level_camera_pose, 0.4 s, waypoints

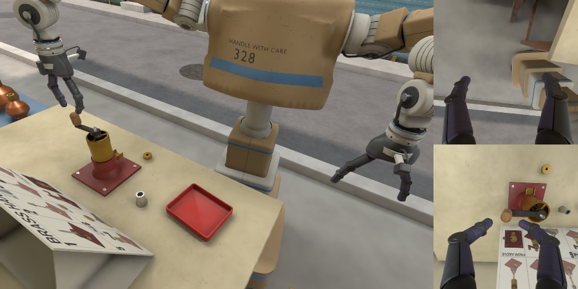R -390 354 602, 0 100 0, 86 0 -51, 47, tips 0 -32 146, 0 31 146. L 392 412 396, 0 100 0, -94 0 34, 126, tips 0 75 146, 0 -74 147. Base. Camera 1368, 4 61 79, 100 -6 0
R403589401500600500586500449047t500500500i500500500 L598603349500600500406500534126t500500500i500500500 B500500500

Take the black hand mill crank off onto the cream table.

R403591401503600499586497449037t500505500i500495500 B500501500
